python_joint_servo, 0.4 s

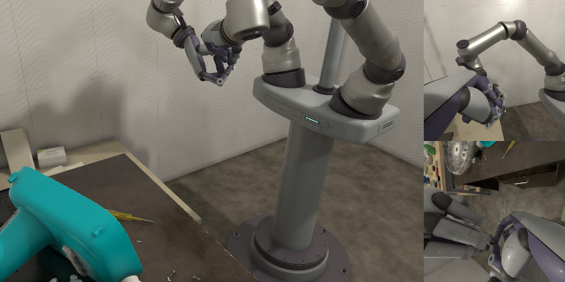R joints -14 45 74 39 76 34, 461 38 1000, -68 74 -4, 40 33 -85, 0, tips 17 42 113, 24 57 114, 5 32 81, -11 28 72. L joints -12 51 43 39 102 -59, 490 40 1033, -53 -24 -81, -8 97 -23, 2, tips 16 -41 137, 23 -59 138, 6 -60 138, -11 -29 72. Camera 1171 747 1340, -58 -65 -49, -76 65 5
right.servo_j([-0.240, 0.790, 1.284, 0.673, 1.331, 0.588])
right.gripper.move(0.000)
right.move_thumb(0.017, 0.042, 0.113)
right.move_index(0.024, 0.057, 0.114)
right.move_middle(0.005, 0.032, 0.081)
right.move_ring(-0.011, 0.028, 0.072)
left.servo_j([-0.205, 0.897, 0.746, 0.679, 1.775, -1.021])
left.gripper.move(0.002)
left.move_thumb(0.016, -0.041, 0.137)
left.move_index(0.023, -0.059, 0.138)
left.move_middle(0.006, -0.060, 0.138)
left.move_ring(-0.011, -0.029, 0.072)

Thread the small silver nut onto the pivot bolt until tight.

right.move_thumb(0.018, 0.045, 0.110)
right.move_index(0.024, 0.054, 0.113)
left.servo_j([-0.216, 0.844, 0.838, 0.632, 1.675, -0.943])
left.gripper.move(0.008)
left.move_thumb(0.016, -0.039, 0.137)
left.move_index(0.023, -0.063, 0.138)
left.move_middle(0.005, -0.065, 0.138)
